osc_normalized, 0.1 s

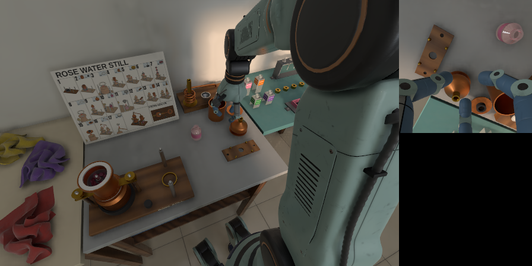R 383 -160 163, 1 0 -100, 98 -18 1, 40, tips 0 -28 146, 24 14 147, -24 14 147. Base. Camera 42 171 627, 53 -33 -78, -52 -85 0

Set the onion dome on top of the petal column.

[0.007, -0.136, -0.032, 0.000, 0.000, 0.000, 0.43, 0.000, 0.000, 0.000, 0.000, 0.000, 0.000, 0.000, 0.000, 0.000, 0.000, 0.000, 0.000]
